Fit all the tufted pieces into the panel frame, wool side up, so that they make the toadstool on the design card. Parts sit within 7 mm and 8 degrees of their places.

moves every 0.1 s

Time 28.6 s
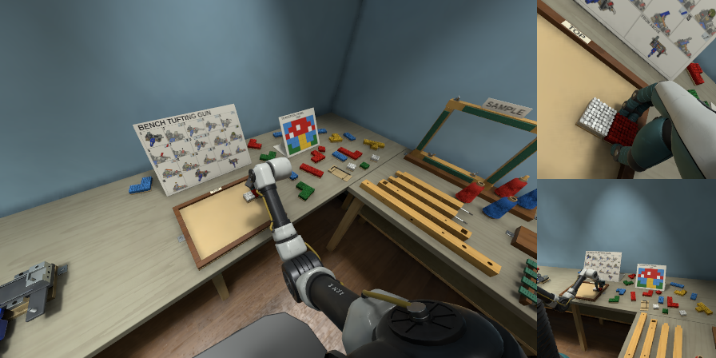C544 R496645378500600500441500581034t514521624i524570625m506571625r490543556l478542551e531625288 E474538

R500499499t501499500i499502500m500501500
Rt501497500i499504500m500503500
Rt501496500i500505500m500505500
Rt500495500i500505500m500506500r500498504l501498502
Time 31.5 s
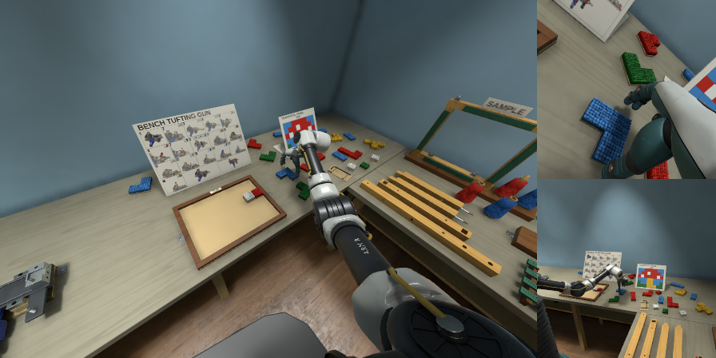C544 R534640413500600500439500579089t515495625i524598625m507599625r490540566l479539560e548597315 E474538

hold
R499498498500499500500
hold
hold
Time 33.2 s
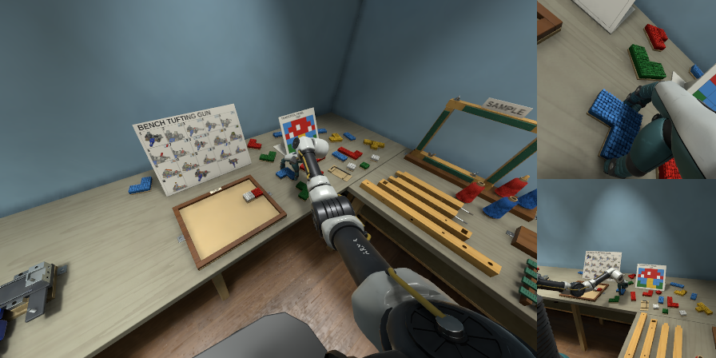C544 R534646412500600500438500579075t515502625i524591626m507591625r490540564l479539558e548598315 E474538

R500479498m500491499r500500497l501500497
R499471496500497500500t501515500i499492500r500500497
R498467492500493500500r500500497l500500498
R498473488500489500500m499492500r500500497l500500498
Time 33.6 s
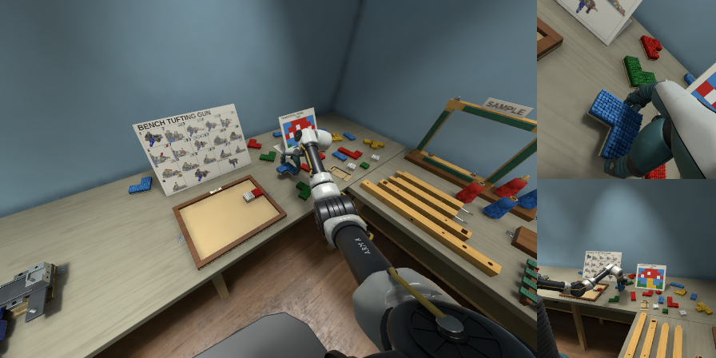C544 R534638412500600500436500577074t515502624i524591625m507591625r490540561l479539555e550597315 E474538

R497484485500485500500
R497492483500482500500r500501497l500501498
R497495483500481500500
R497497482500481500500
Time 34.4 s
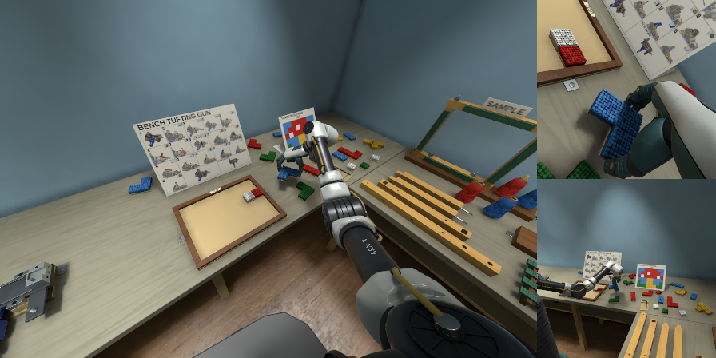C544 R531632398500600500405500532074t515502624i523591625m506591625r490542557l478541551e555597315 E474538

R498498491499492500500
R499498494499496500500
hold
hold
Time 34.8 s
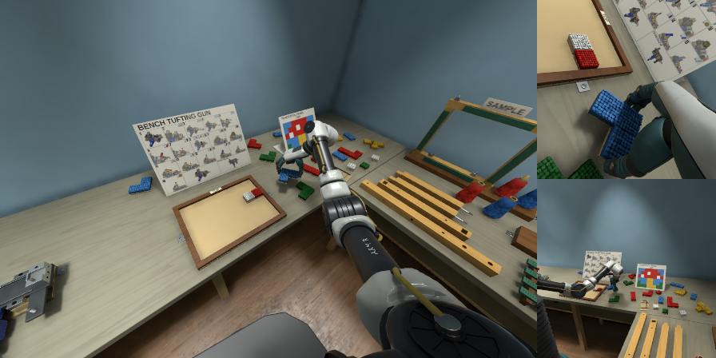C544 R531632396500600500403500525074t515502624i523591625m506591625r490543556l478542551e555597315 E474538

R499498499
hold
hold
B499499505
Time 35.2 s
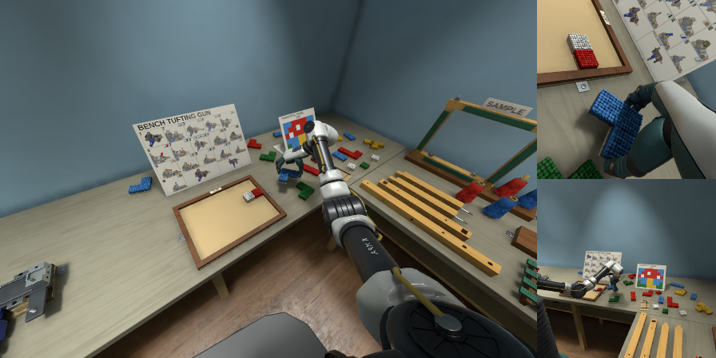C544 R531632396500600499403500525074t515502624i523591625m506591625r490543556l478542551e555597315 E474538

B496496515
B492492526
B489489536
Rt499516500m501492499 B487486545
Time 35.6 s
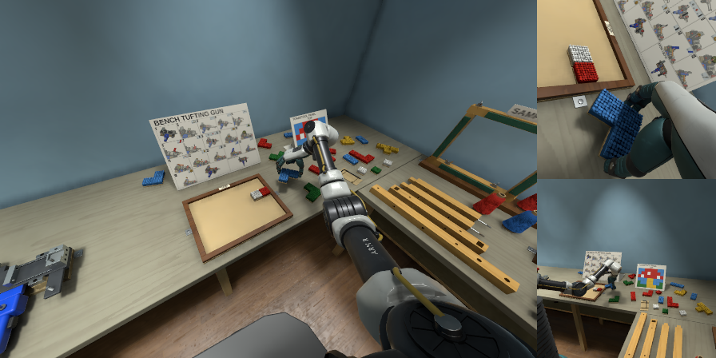C544 R531632396500600500403500525074t515502624i523591625m506591625r490543556l478542551e556597314 E474538

B485484554
B483482562
B482480568
B481477573
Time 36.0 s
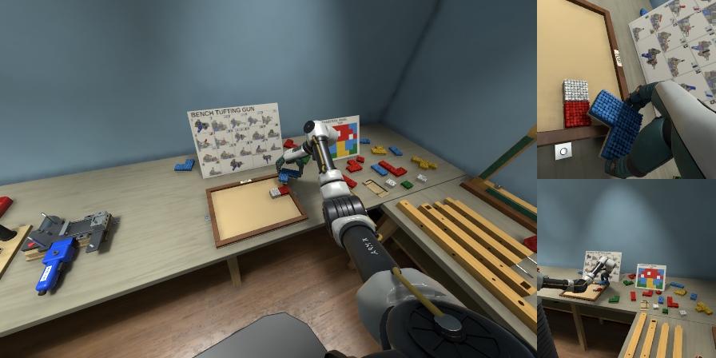C544 R531632396500600499403500525074t514502624i523591625m507591625r490543556l478542551e556597314 E474538

B480477575
Rt502516500m499492499 B479476579
B479476578
B479477577
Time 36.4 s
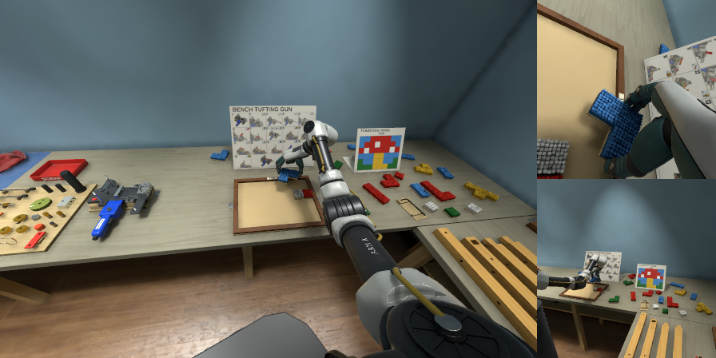C544 R531632396500600499403500525074t515502624i523591625m506591625r490543556l478542551e556597314 E474538

B480478574
B481478571
B483480565
B484483557
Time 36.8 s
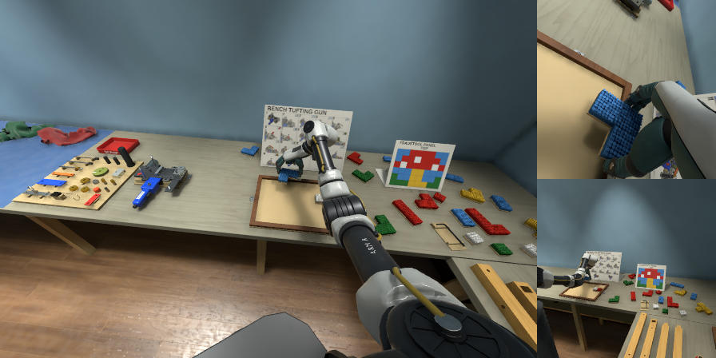C544 R531632396500600499403500525074t515502624i523591625m506591625r490543556l478542551e555597315 E474538

B486485551
B489488542
B491491533
B494494521
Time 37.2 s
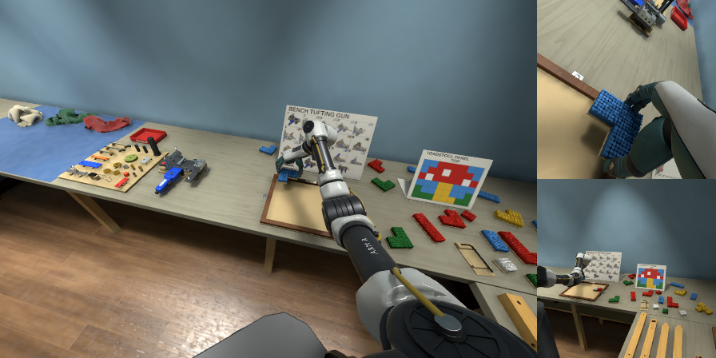C544 R530632396500600499403500525074t515502624i523591625m506591625r490543556l478542551e554597315 E474538

B497497511
hold
Rt500516501
hold
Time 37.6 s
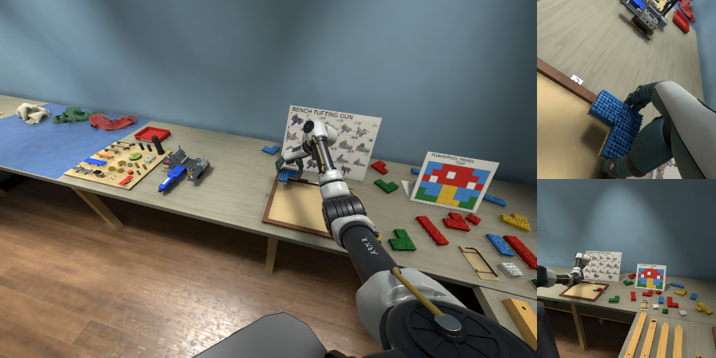C544 R531632396500600499403500525074t515502625i523591625m506591625r490543556l478542551e555597315 E474538

hold
hold
hold
hold
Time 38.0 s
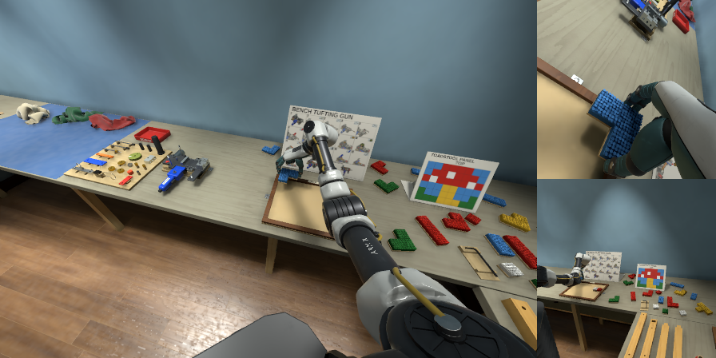C544 R531632396500600499403500525074t515502625i523591625m506591625r490543556l478542551e555597315 E474538

R499505497500499500500
R498511496
R498514496500499500500
R499512497
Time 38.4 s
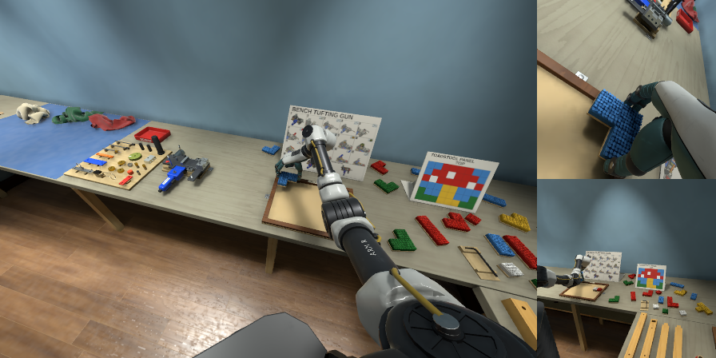C544 R530637395500600499403500524074t515502625i523591625m506591625r490543556l478542551e554598314 E474538

R500510498
R500507498
R499506498
R499506498t499516500m501493500
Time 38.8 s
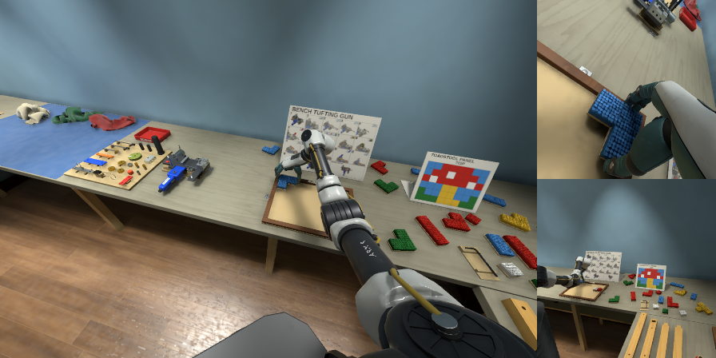C544 R530642395500600499403500523074t515502625i523591625m506591625r490543556l478542551e554599314 E474538

R499504500
R498502502
R498501501
R499501499t501512500i500494500m500494499
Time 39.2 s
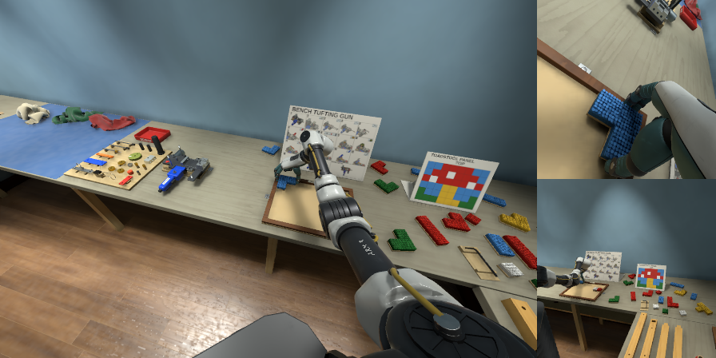C544 R530643396500600500403500523074t514502625i524591625m507591625r490543556l478542551e553598315 E474538

Rt500504500i500498500m500498500
Rt500499500i500501500m500501500
Rt500497500i500504500m500504500
Rt500496500i500505500m500506500
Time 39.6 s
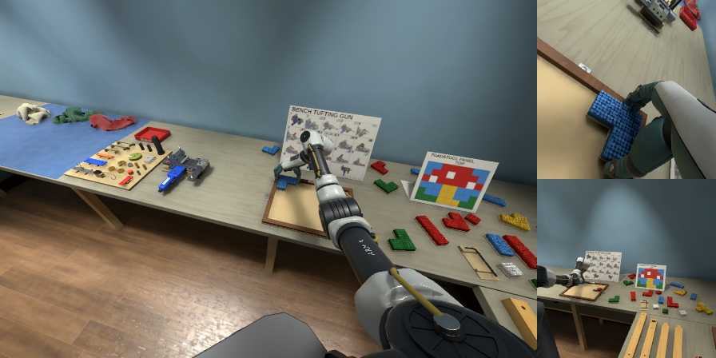C544 R530643396499600500403499523079t514499624i524593625m507592625r490543556l478542551e553598315 E474538

R499500498m500505501
Rt500500501m500504501
Rm500504501
Rm500504501
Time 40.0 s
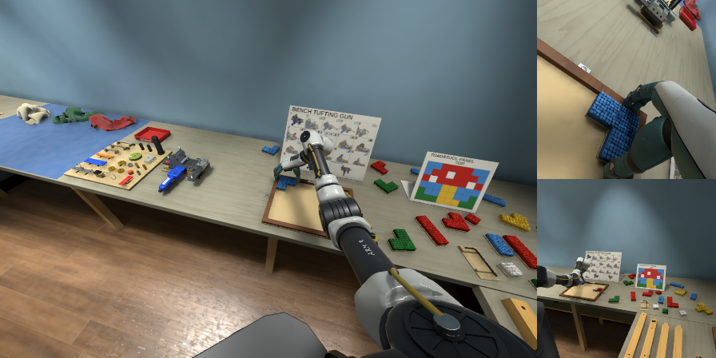C544 R530643397499600500403499524083t514497625i524596625m507594625r490543556l478542551e552598315 E474538

Rt500501500m500505501
hold
Rm500505500
hold
R499499498
R499491498
R501482498t501503499i500494500m499495500r500497510l501497509
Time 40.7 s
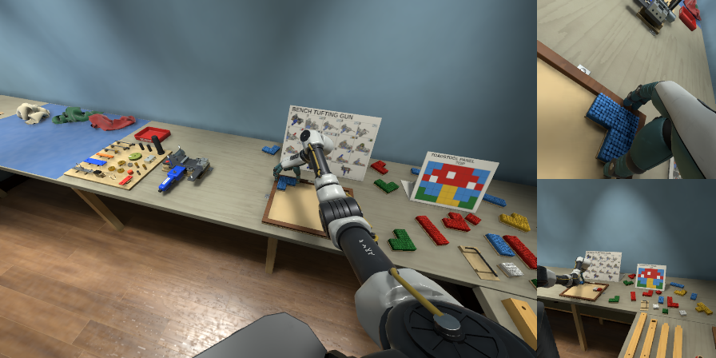C544 R530642396499600499403500524084t514498625i524596625m507599625r490543556l478542551e553598314 E474538

R507474502500505499500t501509499i500488500m499489500
R514474505500510499500t501509499i500488500m499488500r500498508
R519482507500513499500t500511500i500489500m500488500
R520492508501514500500t500505500i500495500m500490500
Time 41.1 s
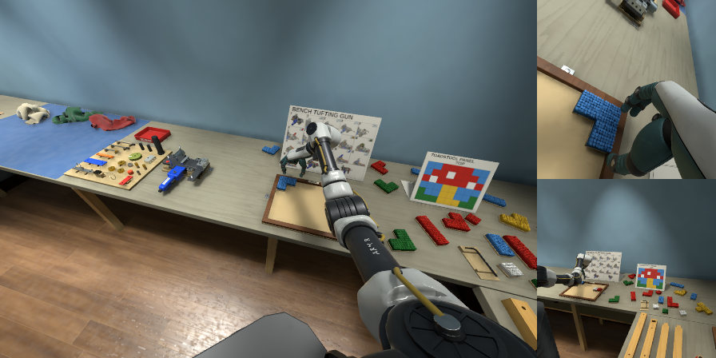C544 R536634399501600500407501538058t515510624i524581625m506584625r490540566l479539560e556597315 E474538

R516497507500512500500t500504500i500496500m500495500
R510498504500508500500t500503500m500497500
R504498501t500501500i500499500m500499500
R502499499500502499500t500505500i500497500m500496499r500500499l500500499
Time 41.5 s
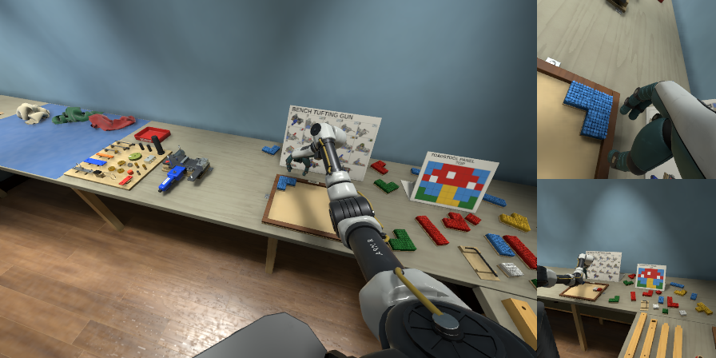C544 R540633401500600500412500547052t515513624i524579625m506580625r490540566l479539560e559596314 E474538

Rt500502500i499500500m500499500r500500501l500501500
Rt500505500i500498500m500497500r500500499
Rt500499500i500501500m500501500r500500501l500500501 B499500499
Rt500499500 B494497491
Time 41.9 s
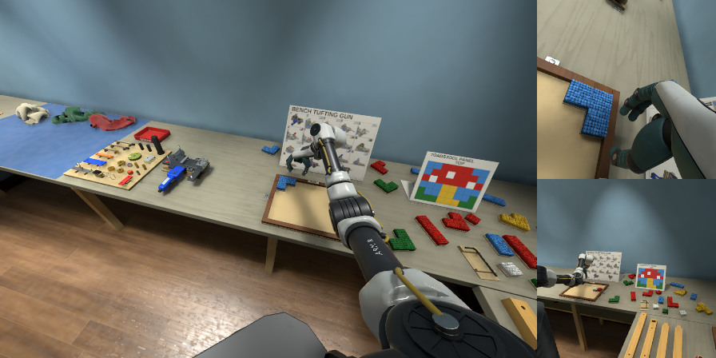C544 R540634401501600499412501548047t515516624i524578625m506578625r490540566l478539560e559597314 E474538

B484493477
R502497496501500501500 B473489462
B463485449
B457483441
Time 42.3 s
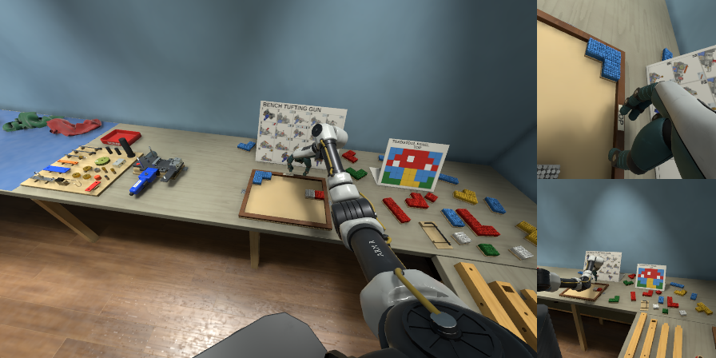C544 R541633401501600500412501548049t515515624i524578625m506579625r490540566l478539560e557597315 E474538

B455483438
B457484439
B462485445
B469488456
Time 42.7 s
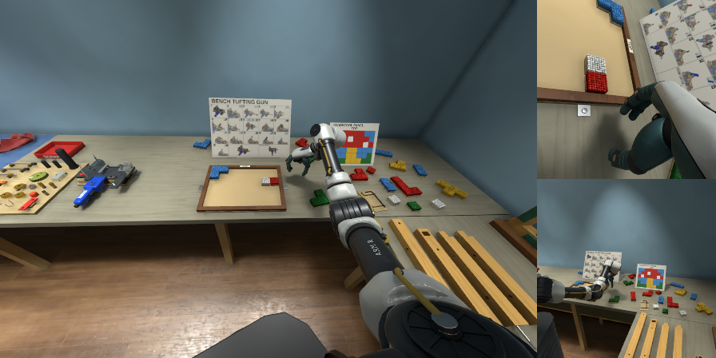C544 R539633402500600500412500548049t515515624i524578625m506579625r490540566l478539560e555597317 E474538

B480492472
B492496487
B503496494
B512491489
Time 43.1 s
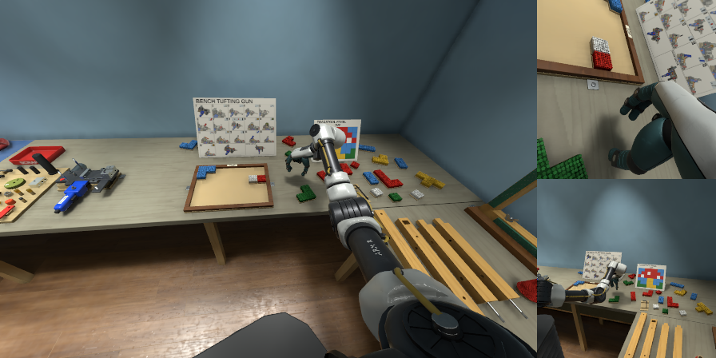C544 R539633402500600500412500548049t515515624i524578625m506579625r490540566l478539560e558597315 E474538

B521484480
B528476471
R503500501 B534470464
B538466459
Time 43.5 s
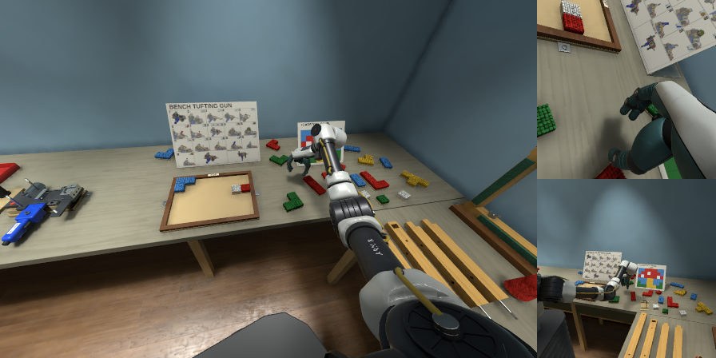C544 R541634402500600500412500548049t515515624i524578625m506579625r490540566l478539560e557597313 E474538

B541463456
B542461454
B542462454
B540465456
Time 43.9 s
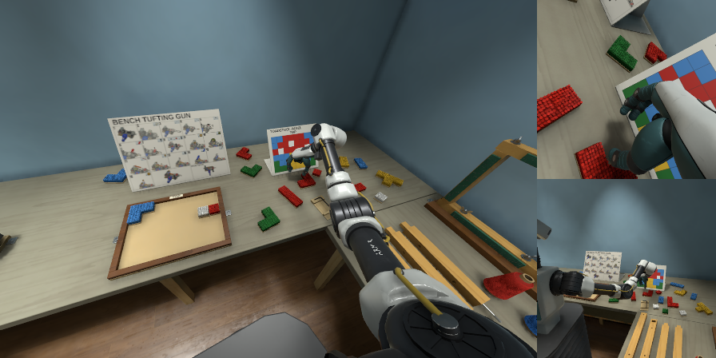C544 R540634401500600500412500548049t515515624i524578625m506579625r490540566l478539560e557597311 E474538

B536469461
B530473467
B523479475
B516486482
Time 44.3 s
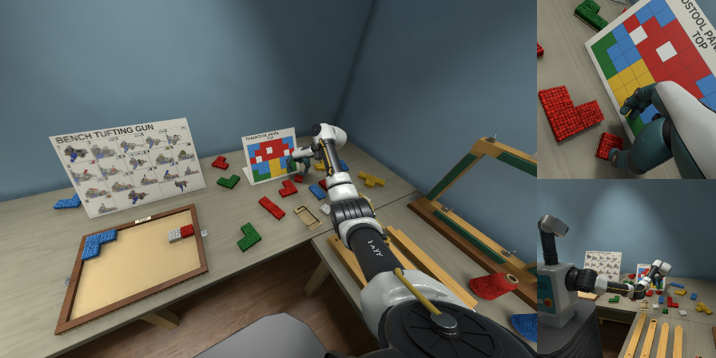C544 R540634401500600500412500548049t515515624i524578625m506579625r490540566l478539560e558597312 E474538

B508494491
hold
hold
hold
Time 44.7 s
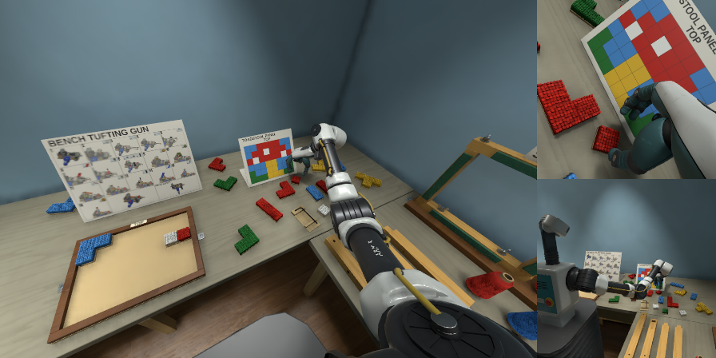C544 R540633401500600500412500548049t515515624i524578625m506579625r490540566l478539560e560597314 E474538

hold
hold
hold
hold
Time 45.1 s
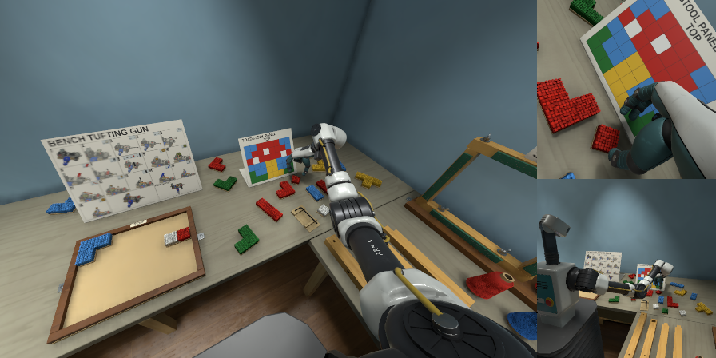C544 R540634401500600500412500548049t515515624i524578625m506579625r490540566l478539560e559597314 E474538

hold
hold
hold
R502498496500498500500
R504498494500495500500
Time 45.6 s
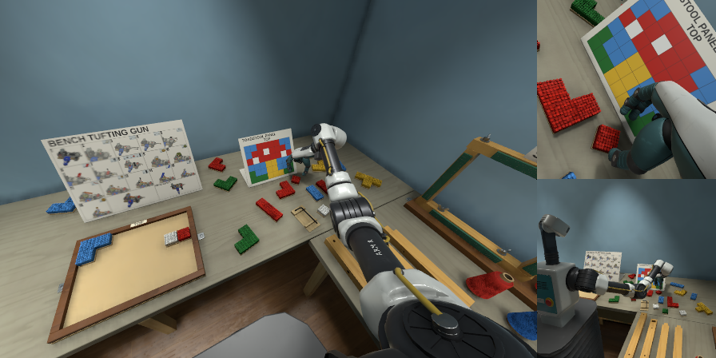C544 R540634401500600500412500547049t515515624i524578625m506579625r490540566l478539560e560597314 E474538

R507498491500492500500
R509498488500489500500
R508498489500491500500
R505498492500494500500
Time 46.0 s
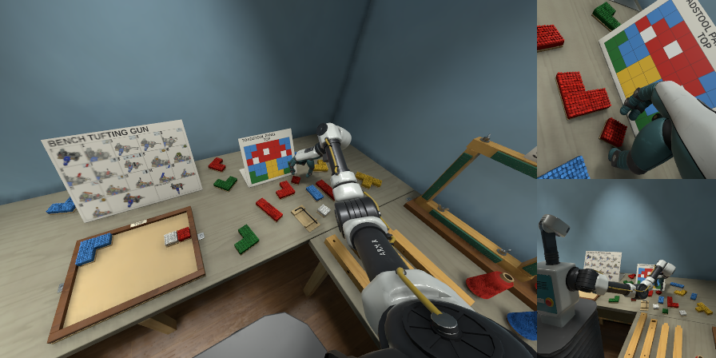C544 R544634398500600500406500535049t515515624i524578625m506579625r490540566l478539560e563596314 E474538

R502498495500496500500
hold
hold
hold
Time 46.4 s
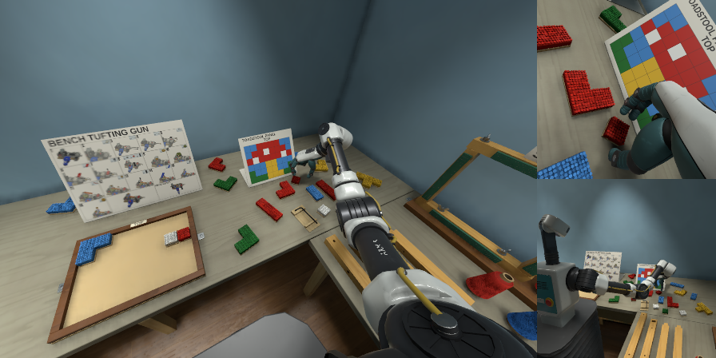C544 R545634397500600500405500531049t515515624i524578625m506579625r490540566l478539560e563596314 E474538

B506501500
B514502501
B518502501
B514501501
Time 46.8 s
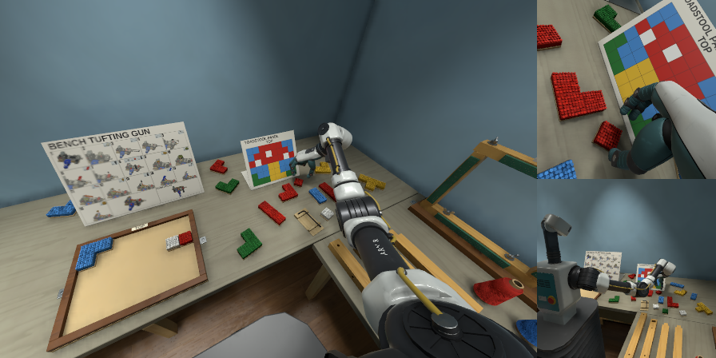C544 R544634397500600500405500531049t515515624i524578625m506579625r490540566l478539560e563596314 E474538

hold
hold
hold
hold
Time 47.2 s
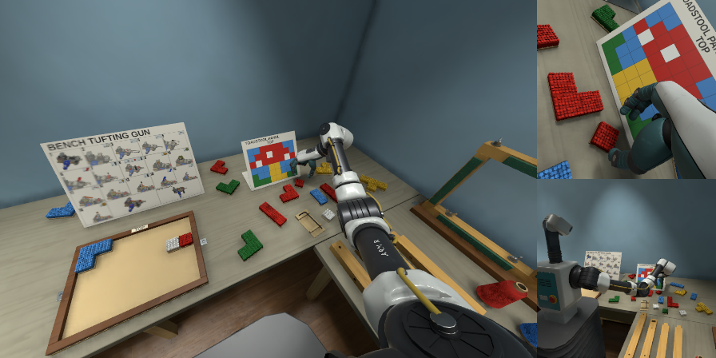C544 R545633396500600500405500531049t515515624i524578625m506579625r490540566l478539560e564596313 E474538

hold
hold
hold
hold
